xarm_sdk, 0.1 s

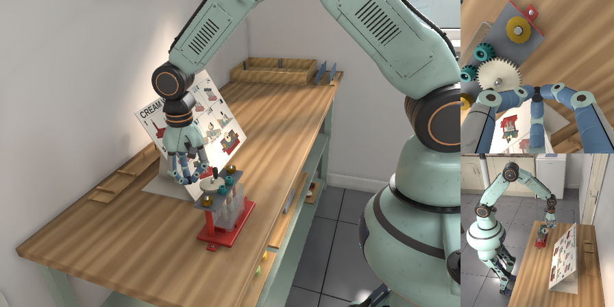R 506 81 963, 1 0 -100, 97 25 1, 10, tips 0 -13 146, 11 6 146, -12 7 146. Base. Camera 96 679 1421, 38 -79 -49, -91 -40 -7
arm.set_servo_cartesian([506.1, 80.9, 963.1, 179.7, 0.3, 104.2])
arm.set_gripper_position(60)
arm.move_thumb(0.0, -12.8, 145.6)
arm.move_index(11.1, 6.4, 145.6)
arm.move_middle(-11.6, 6.6, 146.1)
base.move(0.0, 0.0, 0.0)

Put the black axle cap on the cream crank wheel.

arm.set_servo_cartesian([489.2, 70.2, 978.1, 179.9, -0.1, 113.2])
arm.set_gripper_position(0)
arm.move_thumb(0.0, 1.5, 138.0)
arm.move_index(-6.7, -3.8, 133.8)
arm.move_middle(7.5, -4.7, 133.8)
base.move(0.0, -0.1, 0.0)
